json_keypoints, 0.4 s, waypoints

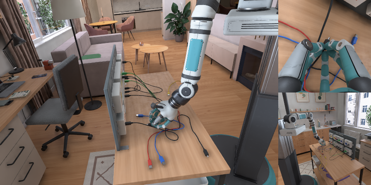R 402 482 857, 59 16 -79, 1 -98 -19, 9, tips 0 -13 145, 13 -4 145, 8 10 145, -6 10 146, -13 -6 146. Base. Camera 108 1088 1410, 45 -75 -48, -88 -47 -9
{"arm": {"points": [330.3, 463.5, 951.2, 401.5, 496.8, 859.3, 401.8, 467.8, 853.8], "thumb": [0.0, -12.9, 145.3], "index": [12.9, -4.0, 144.7], "middle": [8.0, 10.4, 144.7], "ring": [-6.2, 10.4, 145.6], "little": [-12.7, -5.7, 145.9]}, "base": [0.0, 0.0, 0.000]}

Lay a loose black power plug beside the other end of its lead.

{"arm": {"points": [328.5, 447.7, 963.2, 397.9, 484.4, 871.5, 399.9, 458.9, 866.5], "thumb": [0.0, -11.9, 145.2], "index": [11.9, -4.0, 143.7], "middle": [7.3, 10.0, 144.4], "ring": [-5.4, 7.2, 144.1], "little": [-10.2, -3.6, 144.6]}}
